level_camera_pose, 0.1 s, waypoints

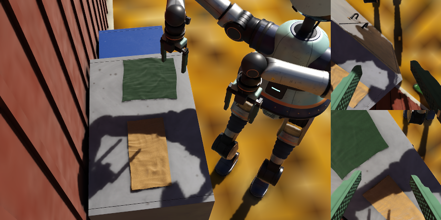R 28 941 865, -1 100 0, 80 1 -60, 80. L 235 904 618, 0 100 0, 82 0 -58, 80. Camera 1178, 0 82 57, 100 0 0
R507735466499600500580501440080 L559726404500600500582500442080

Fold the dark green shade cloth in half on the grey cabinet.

R505737470496600502570504429080
